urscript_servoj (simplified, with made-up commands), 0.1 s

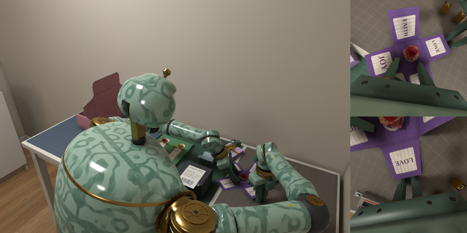R joints 95 29 -93 88 -131 108 -47, 541 -150 13, -3 -8 -100, 95 -31 -1, 15. L joints 80 26 -81 101 -146 72 9, 560 -3 17, 39 -43 -81, -74 -68 0, 48. Torso joints 247. Base. Camera -163 -506 779, 53 69 -49, 80 -61 1
right: servoj([1.6650, 0.5036, -1.6157, 1.5388, -2.2781, 1.8825, -0.8142])
right: rq_move(220)
left: servoj([1.3953, 0.4526, -1.4080, 1.7578, -2.5423, 1.2566, 0.1567])
left: rq_move(145)
set_torso([0.247])
set_base([0.000, 0.000, 0.0000])

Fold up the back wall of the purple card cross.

right: servoj([1.6554, 0.5040, -1.6036, 1.5363, -2.2764, 1.8666, -0.8097])
left: servoj([1.3893, 0.4452, -1.4140, 1.7401, -2.5362, 1.2526, 0.1483])
set_base([0.000, 0.000, -0.0005])
